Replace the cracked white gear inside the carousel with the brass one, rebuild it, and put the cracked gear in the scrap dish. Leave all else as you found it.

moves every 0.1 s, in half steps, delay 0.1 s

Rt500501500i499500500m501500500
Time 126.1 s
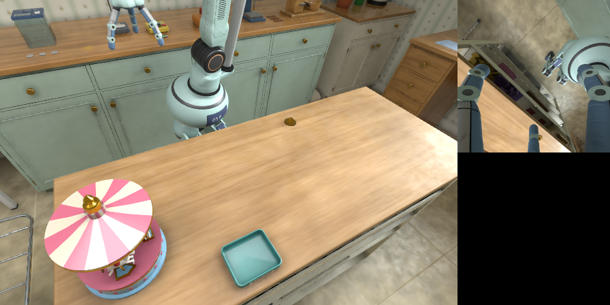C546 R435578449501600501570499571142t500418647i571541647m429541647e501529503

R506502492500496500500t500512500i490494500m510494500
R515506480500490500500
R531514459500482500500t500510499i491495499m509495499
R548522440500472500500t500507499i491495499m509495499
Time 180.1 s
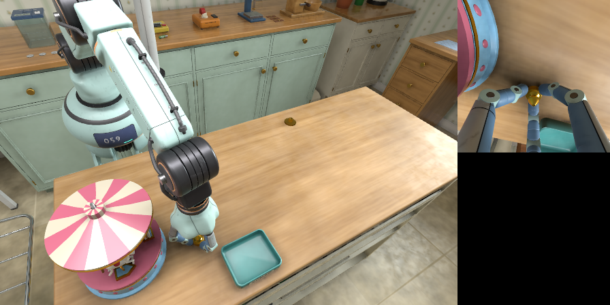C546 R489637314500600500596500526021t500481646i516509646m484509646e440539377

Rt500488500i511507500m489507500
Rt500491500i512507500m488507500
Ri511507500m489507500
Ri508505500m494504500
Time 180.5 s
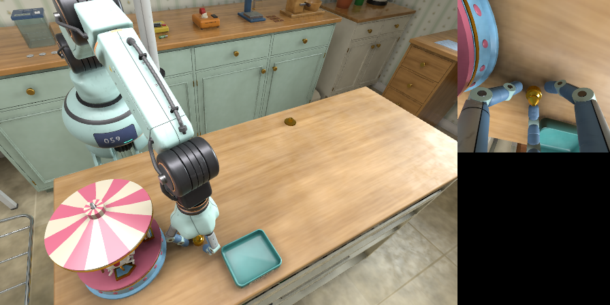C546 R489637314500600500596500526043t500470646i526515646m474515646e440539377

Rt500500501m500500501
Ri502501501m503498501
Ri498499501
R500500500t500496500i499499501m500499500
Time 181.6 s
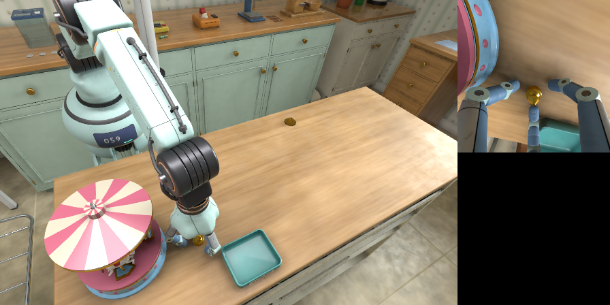C546 R489637314500600500596500526051t500466647i529517647m472517647e440539377

hold
R500486500t500504499i495497499m505497499
R500466500t500515495i482490493m519489492
R500436500t500526489i469482483m532482482
R500414500t500498501i501501501m499501501
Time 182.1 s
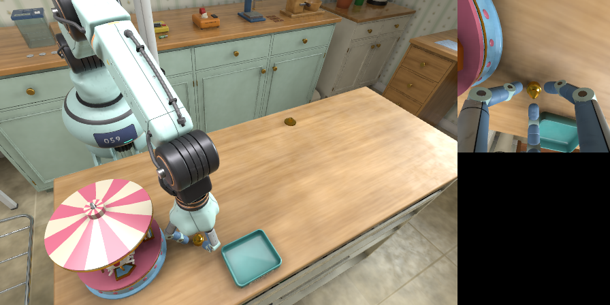C546 R489634314500600500596500526039t500471645i523513645m477513645e439538377

R500398500t500489505i513507506m486508507
R500394500
R500396500t500495502i509505503
R496396500
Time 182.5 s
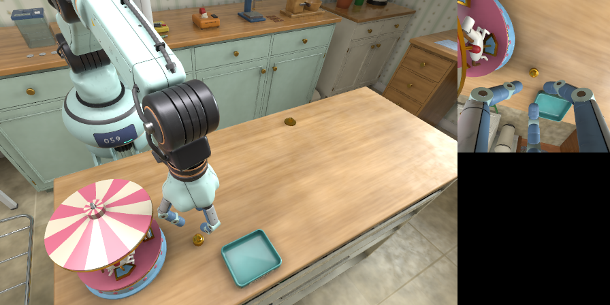C546 R489610314500600500596500526041t500470647i524514646m476514647e437531381

R477402497501494503500m499501500
R454414491501486503500
R430438485500480500500
R410458480500476500500
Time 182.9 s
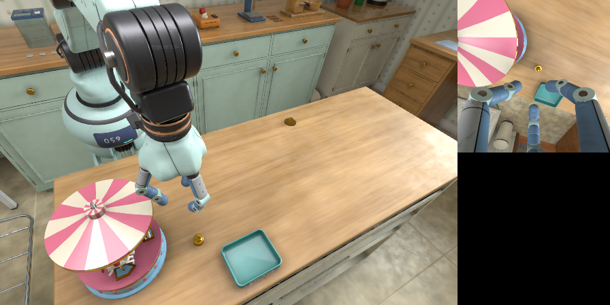C546 R482590312499600500594501533044t500470647i526515646m474515647e433526383

R401468481500474500500
R401472481500472500500
R406476481502474501500
R414482482501476503500
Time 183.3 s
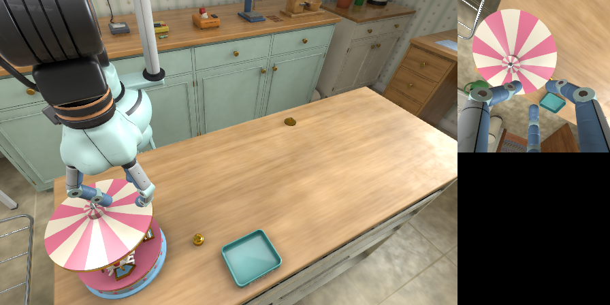C546 R461583308500600500586500551044t500470647i526515646m474515647e422518386

R440494487499482502500
R467506495
R488508497500498500500
R496502498
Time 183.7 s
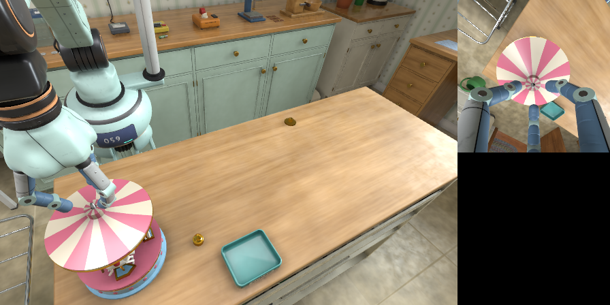C546 R450583306500600500580500560044t500470647i526515646m474515647e417515386

R500500500
hold
R502502501
R502510501499498502500
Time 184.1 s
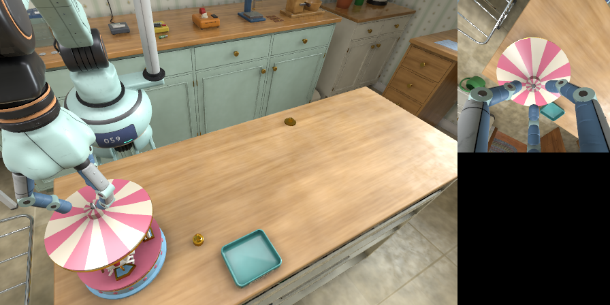C546 R449583306500600501580500560044t500470647i526515646m474515647e417515386

R500522500
R500532500
R500538500
R500532500
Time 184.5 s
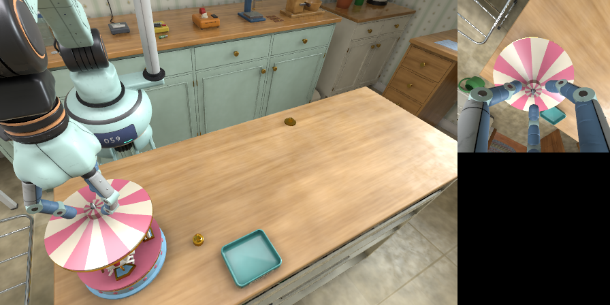C546 R450588306499600500579500561044t500470647i526515646m474515647e417515386

R500522500
hold
R500502500502500501500
hold
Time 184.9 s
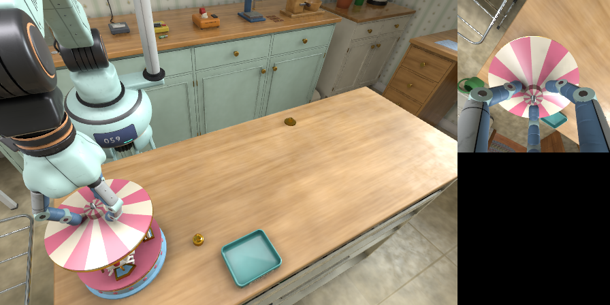C546 R450592306499600500579500561044t500470647i526515646m474515647e417516385

hold
Rt500506500i496498500m505497500
hold
Rt500506500i496498500
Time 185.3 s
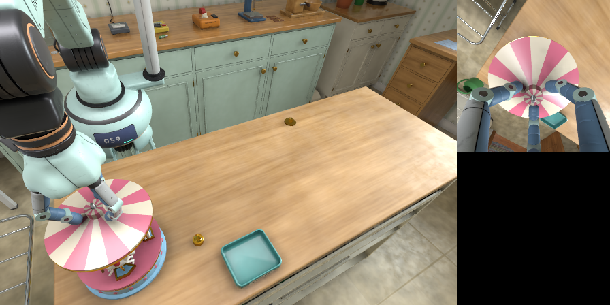C546 R450592306499600501579500561039t500473647i524514646m476514647e417516385

Rt500506500i496498500m505497500
Rt500505500i496498500m505497500
Rt500506500i496498500m505497500
Rt500500499i496498500m505497499
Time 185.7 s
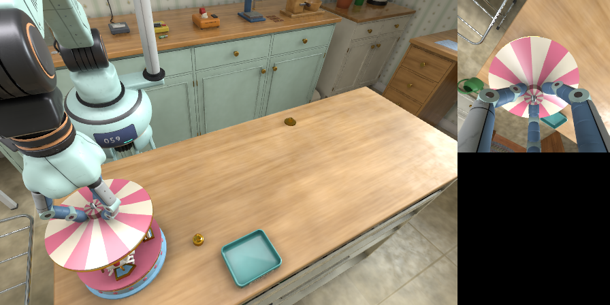C546 R450592306499600501579500561029t500479647i520512646m481511647e417516385

Rt500500499i496498500m501499499
Rt500503499i499500500m502498499
R499502502t500510497i494496497m509495496
Rt500514495i488493494m515491493
Ri487492493m516491492
Rt500514494i486491492m517490491
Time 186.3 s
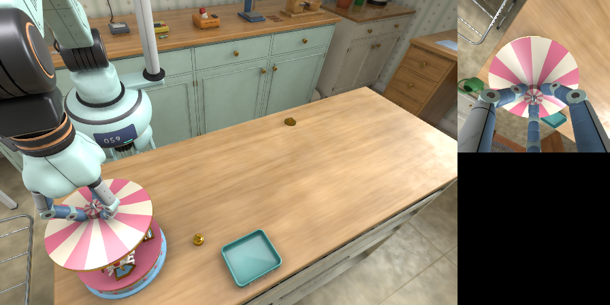C546 R450592306499600501579500561024t500480647i517510646m482510647e417516385

Rt500515493i485491491m518490490
Rt500516493i484490491m519489490
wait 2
R501490503
R501474503
R499450502
R499432502
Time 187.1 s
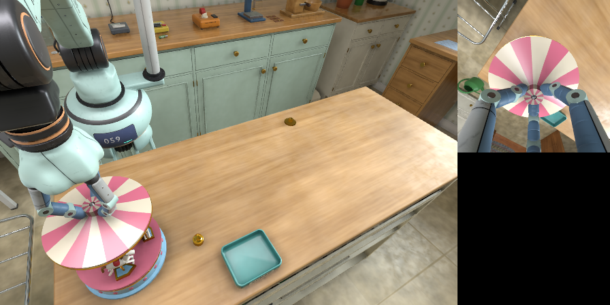C546 R450588306499600501579500561023t500481647i517510646m483510647e417516385

R499438502
R499454502t500511495i489493494m513492493
R500474500m513492494
Rt500512495i488492493m514492493
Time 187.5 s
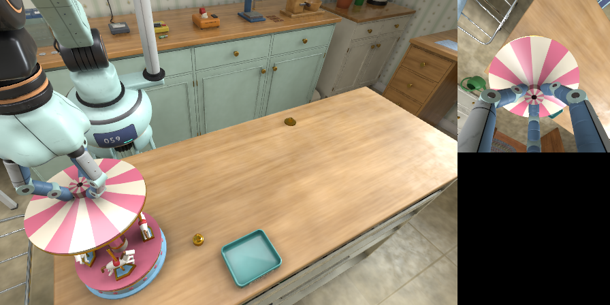C546 R449577306499600501579500561023t500481647i517510646m483510647e417515386

Rt500513494i486491492m515491492
Rt500515493i484490491m517489490
R501498503i483489490m518489490
R510492513500502500500
R520486529500504500500
